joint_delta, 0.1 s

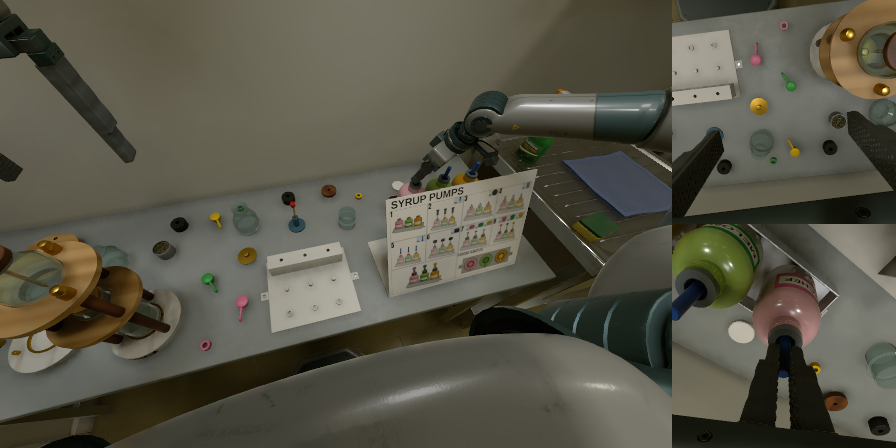R joints 102 72 -117 115 -100 55 -162, 574 -402 970, 31 16 -94, -46 89 0, 10. L joints 130 51 -99 118 -57 98 -113, 454 258 1281, 0 0 -100, 0 100 0, 128. Torso joints 774. Base. Head -15 55. Camera 123 -19 1488, 55 -15 -82, -26 -97 0

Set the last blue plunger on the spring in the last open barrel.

R494497498496498495500490 L499499500498500500499500 B500500500 E500500
